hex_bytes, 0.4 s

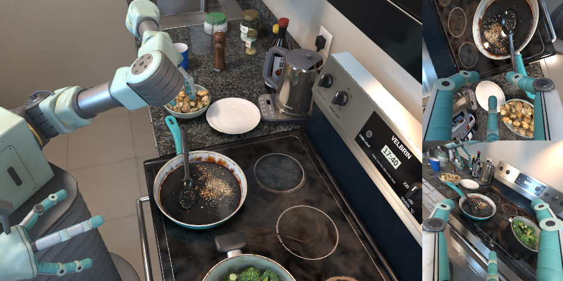R -253 578 339, 70 33 64, 62 16 -77, 142, tips 0 -82 147, 71 41 147, -71 41 147. L -88 636 800, 41 87 -27, -88 29 -38, 55, tips 0 36 146, 31 -18 146, -31 -18 146. Camera 870, -1 72 70, 100 1 0

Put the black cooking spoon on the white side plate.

7FF8037FC8008008000008008008008008008008008008007558E294F6B3612A8599C800800800800800800800800800
